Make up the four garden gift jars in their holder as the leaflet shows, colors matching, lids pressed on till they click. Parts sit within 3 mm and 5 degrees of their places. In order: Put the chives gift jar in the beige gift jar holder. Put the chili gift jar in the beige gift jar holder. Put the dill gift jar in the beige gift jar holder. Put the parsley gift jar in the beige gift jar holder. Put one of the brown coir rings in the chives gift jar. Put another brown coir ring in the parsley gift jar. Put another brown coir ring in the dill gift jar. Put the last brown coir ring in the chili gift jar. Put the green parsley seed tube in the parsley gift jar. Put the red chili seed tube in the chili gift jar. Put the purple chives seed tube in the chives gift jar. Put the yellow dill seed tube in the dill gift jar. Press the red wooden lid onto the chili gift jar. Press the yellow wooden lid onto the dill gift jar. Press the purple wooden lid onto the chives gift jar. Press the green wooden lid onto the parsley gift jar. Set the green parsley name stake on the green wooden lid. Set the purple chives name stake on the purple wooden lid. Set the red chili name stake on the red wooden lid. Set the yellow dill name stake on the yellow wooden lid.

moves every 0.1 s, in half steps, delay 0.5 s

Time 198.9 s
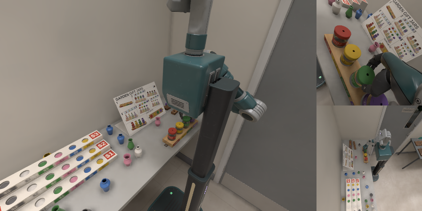C532 R561671478498600500401498511047t513516624i524579625m506578625r490543556l478542551e625606410

hold
hold
hold
R497500500
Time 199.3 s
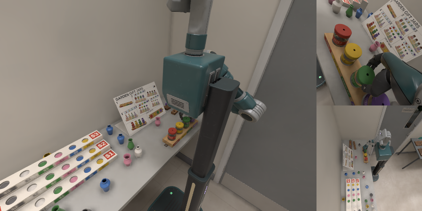C532 R561672478498600500401498511048t513516624i524579625m506577625r490543556l478542551e625607410

R496502502
hold
hold
hold
Rt502525495i499487499m500489498
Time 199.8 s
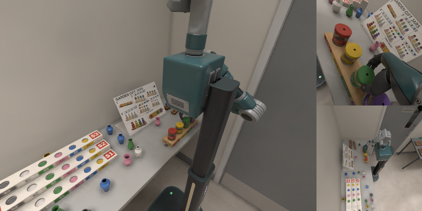C532 R561673478498600500401498511048t515516624i523579625m506577625r490543556l478542551e625607410

Rt499500500i500499500m500499500
Rt500499500i500501500m500501500
Rt500499500i500502500m500501500
Rt500499500i500502500m500502500
Ri500503500m500503500
Rt501492499i500508500m500509500r500499504l501498502
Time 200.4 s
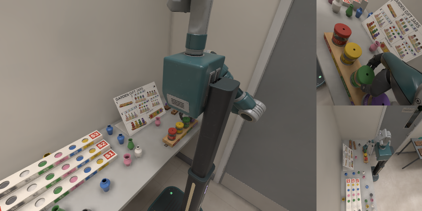C532 R561673479498600500401498511049t515515624i524580625m506577625r490543556l478542551e625607410

Rl500499502
Rt500495500i500504500m501504500r500498507l500499504
Rt499500500i500499500l500499503
R497490500i500497500r500501503l501497504
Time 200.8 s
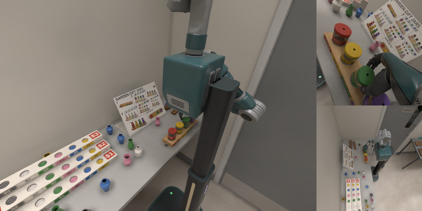C532 R561673479498600500401498511054t515512625i524582625m506579625r490543556l478542551e625607410

R497472500t500502500r500500502l501498503
R497466500r500500502l501499503
hold
R499494499r500499501
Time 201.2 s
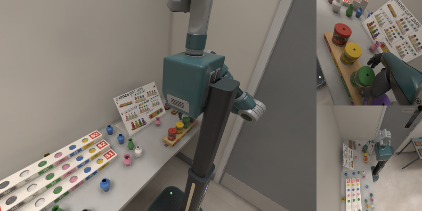C532 R561673479498600500401498511068t515505624i524589625m506587625r490541562l478541554e625607410

Rl500501501
hold
R497498503t500504500i500497500m500497500
R496482516500502500500t500509500i500491500m500492500
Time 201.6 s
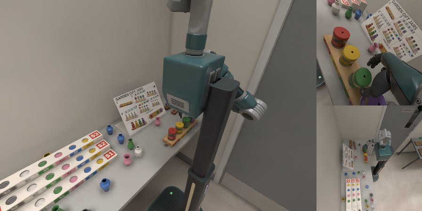C532 R560668479498600500401498511065t515507624i524586625m507587625r490541565l479538558e626606411

R496466534500506500500t500513500i500488500m500488500
R494470565503512500500t500512500i500488500m500488500e495522544
R493486594504518498500t500510500i500488500m500488500
R489498612506520500500t500509500i500489500m500488500
R490500618506522500500t500509500i500495500m500495500
R490500618506522500500t500502500i500496500m500495500
